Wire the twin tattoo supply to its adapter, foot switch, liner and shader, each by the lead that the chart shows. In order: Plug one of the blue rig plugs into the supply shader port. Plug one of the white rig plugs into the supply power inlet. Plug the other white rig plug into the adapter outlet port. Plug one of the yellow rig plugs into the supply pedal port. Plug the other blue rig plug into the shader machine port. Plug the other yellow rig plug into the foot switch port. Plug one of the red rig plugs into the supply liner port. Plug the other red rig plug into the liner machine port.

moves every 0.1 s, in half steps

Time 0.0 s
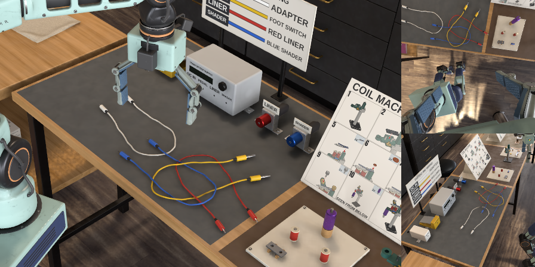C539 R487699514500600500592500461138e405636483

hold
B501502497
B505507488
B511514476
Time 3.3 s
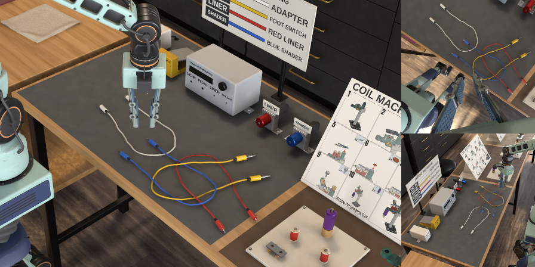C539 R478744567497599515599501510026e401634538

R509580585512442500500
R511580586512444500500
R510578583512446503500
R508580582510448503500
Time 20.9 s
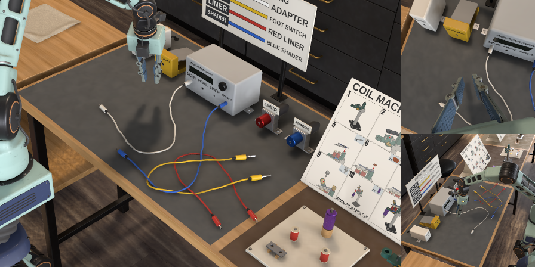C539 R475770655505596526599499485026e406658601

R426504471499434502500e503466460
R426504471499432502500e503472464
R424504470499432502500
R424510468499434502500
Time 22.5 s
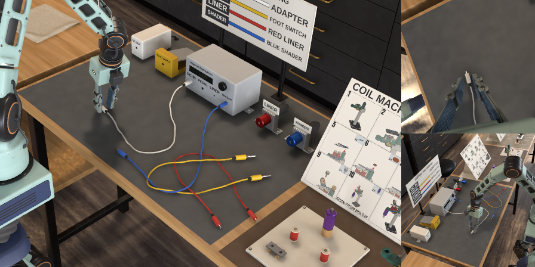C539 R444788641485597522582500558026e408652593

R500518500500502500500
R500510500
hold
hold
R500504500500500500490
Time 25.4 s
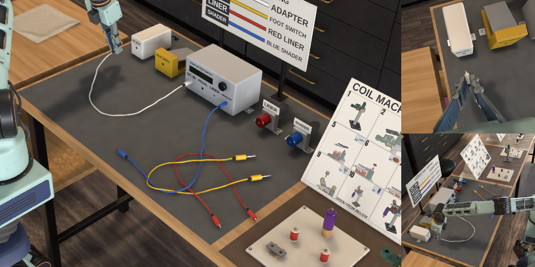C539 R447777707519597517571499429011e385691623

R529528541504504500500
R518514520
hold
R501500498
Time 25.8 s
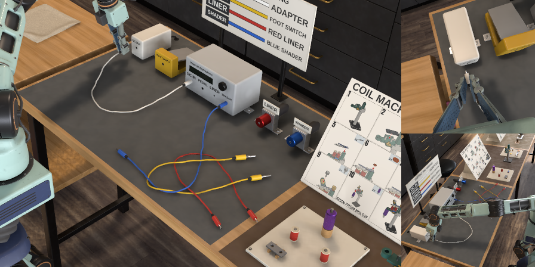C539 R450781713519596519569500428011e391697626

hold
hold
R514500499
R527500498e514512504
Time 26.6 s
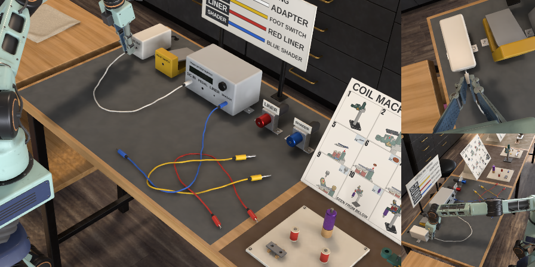C539 R455782713519596519570500428011e395700627

R509500508
R509500508
R508500507
hold
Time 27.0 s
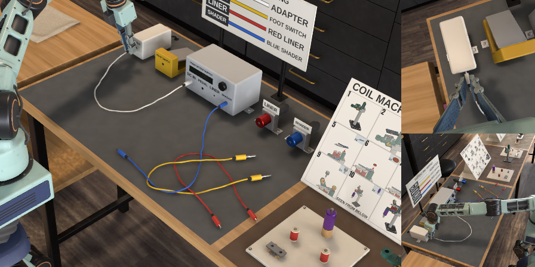C539 R456782714519597518570500428011e398701627

hold
R511498509
R513498513
R518498516
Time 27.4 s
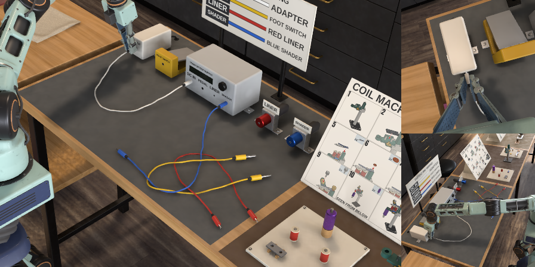C539 R457781714518597517569500428011e399702627

R519498519
R517498515
hold
R509498508
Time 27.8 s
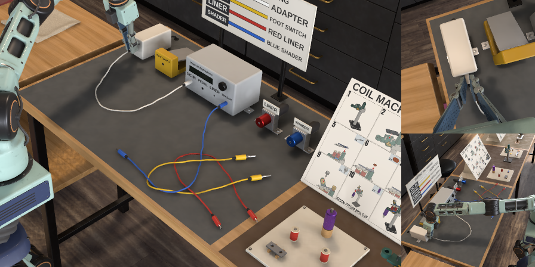C539 R457781715517597517570500428011e402704628

R503500502
R500500500
R497498498
R498498496
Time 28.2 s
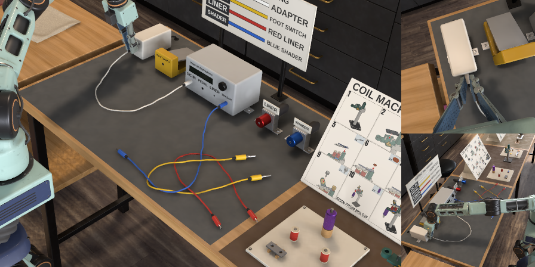C539 R457782715519596519570500428011e399701627

hold
hold
R498498496498500499515
hold
R498498499
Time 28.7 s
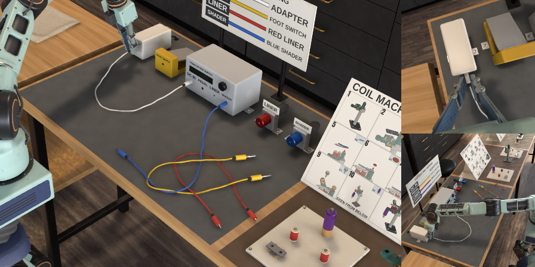C539 R457781714520596519570500428021e398701627

hold
R499496497
R493470484
R491442469
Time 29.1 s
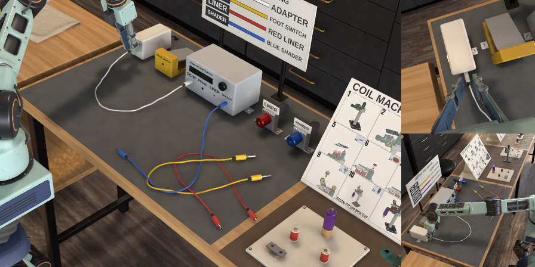C539 R457779713520596519570500428026e396698626

R510440438500502500500
R536460414499506502500e473432472
R556482403499510502500e488446477
R566496402497512501500e502456478
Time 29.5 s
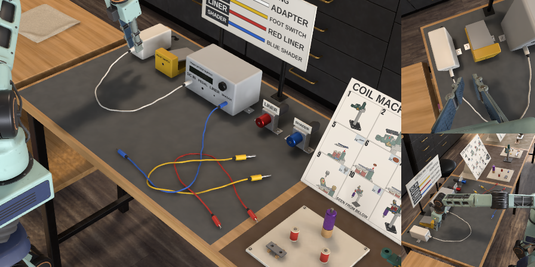C539 R461770700520596519568501426026e391684621

R570502400498514499500e511464481
R569502402498516499500e515470483
R567502401497518501500e521474485
R568502403497518501500e525478485
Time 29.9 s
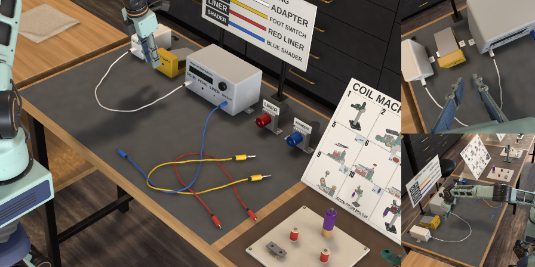C539 R476770679522596517559501420026e394676616

R572502401498518499500e529482487
R569500402500520500500e532484486
R567500405500518500500e536486487
R568502403498518499500e540488489
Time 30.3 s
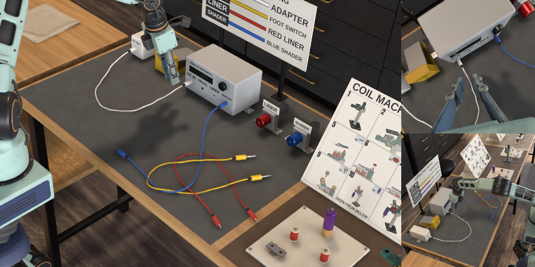C539 R494770655524596513546501411026e401672613

R569502402497518501500e544492489
R569502402497518501500e548494487
R571502403500518500500e551496486
R570500404500518500500e551500486
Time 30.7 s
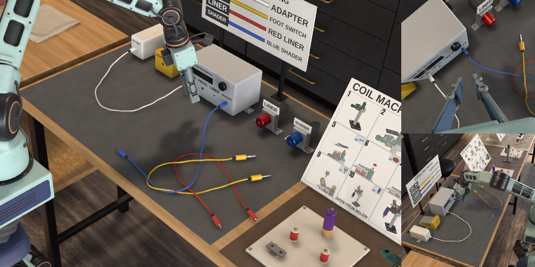C539 R509771634525596509534501406026e412670610

R568502403498518499500e553502486
R568502403498518499500e557504483
R569502402500516500500e561506481
R568504403500512500500e563510477
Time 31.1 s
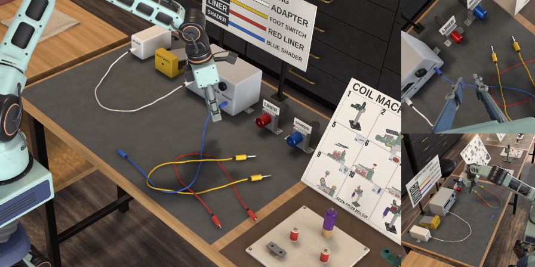C539 R525771613526597506521500402026e425671607

R565512408498508499500e564514476
R561522415498506499500e563516473
R549530431e556518478
R532534451501502498500e542518485
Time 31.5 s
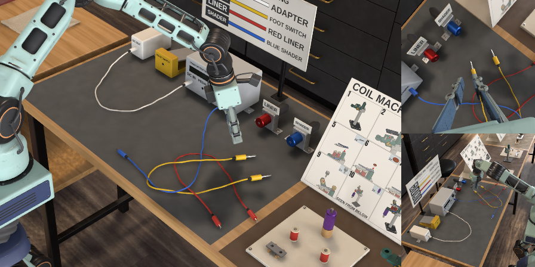C539 R538775595525597504517500401026e439675601

R515522476
hold
hold
hold
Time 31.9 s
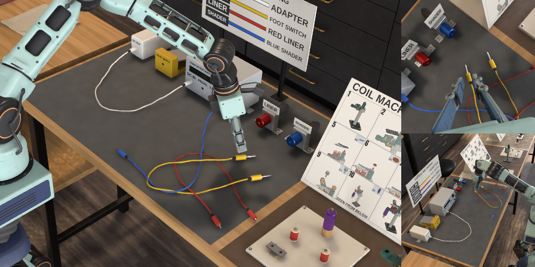C539 R540778591526596505517500401026e441676600

R500520500500494500500
R499540497500490500500
R500546496500492500500
R501538498501494498500
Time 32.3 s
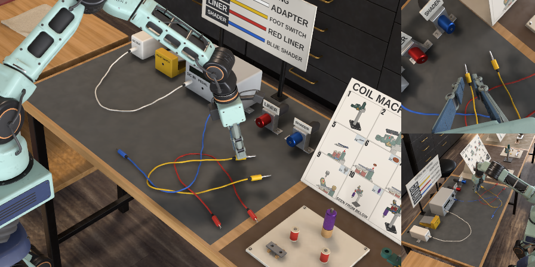C539 R540785591526596506521500402026e444678600

R500526500
R498518499
R500508500
R500504500
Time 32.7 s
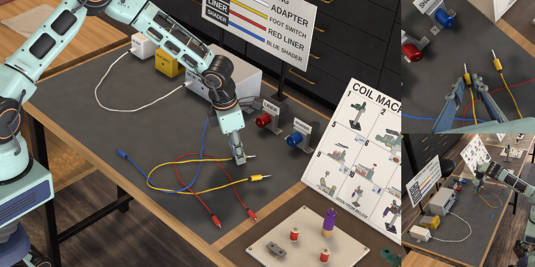C539 R540789591527596507523500403026e445678599

R500504500499500502474
hold
hold
hold
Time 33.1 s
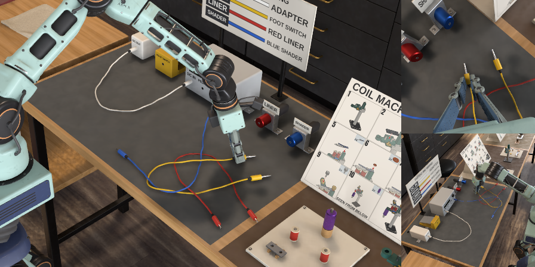C539 R540789591526596506523500403013e445679600

hold
hold
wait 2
R495478509
R486452519500498500500
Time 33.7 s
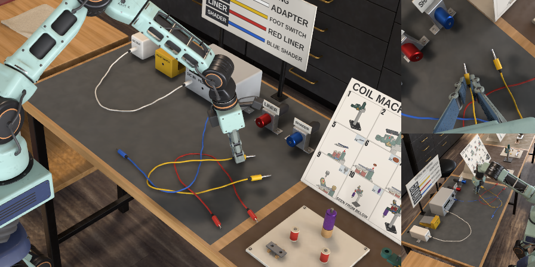C539 R539788591526596506523500403013e444678600

R473428537500492500500e452464510
R458428554500486500500
R444446573500480500500
R434470586499474502500
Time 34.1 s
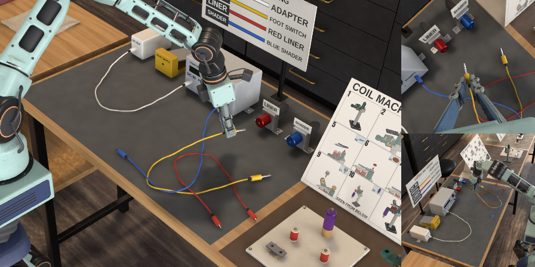C539 R530773603526596509532500405013e432669601

R429490593499470502500e441482516
R428500595500470500500
R427504594500472500500
R427504594499472502500
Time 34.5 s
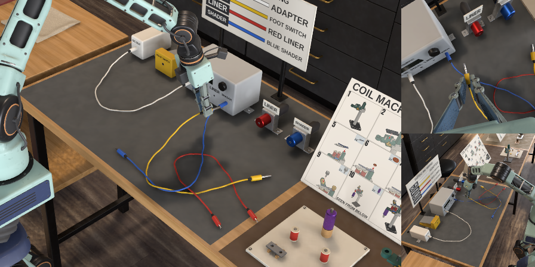C539 R515772623524596514552499415013e420665604

R428506595499472502500e457498513
R432508597502472501500e460504516
R448520597502478501500
R474532589500488500500
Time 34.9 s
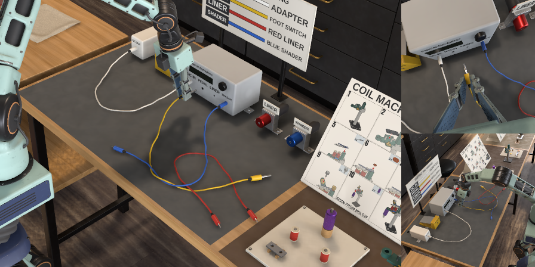C539 R500775643520596518567499426013e412667607

R500538570502494501500
R514534546
R515520521
hold
